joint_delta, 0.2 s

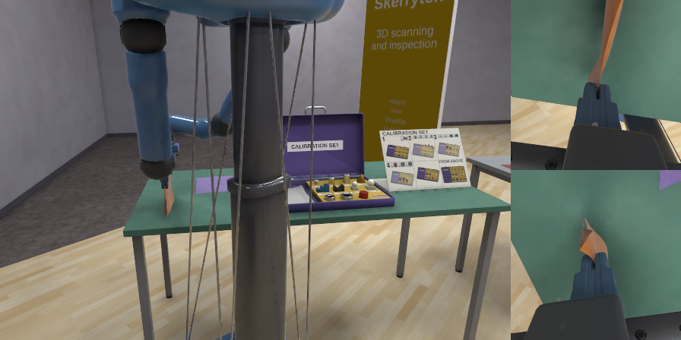R joints -19 30 64 0 -94 49, 584 -44 131, 0 0 -100, -50 -86 0, 2. L joints -26 3 102 0 -106 -5, 417 54 132, 0 0 -100, -51 -86 0, 2. Torso joints 801. Base. Camera -874 593 594, 76 -58 -29, -61 -79 -1

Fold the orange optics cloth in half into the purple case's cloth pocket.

R501505501500494498499 L500505502500490501499 B500500500
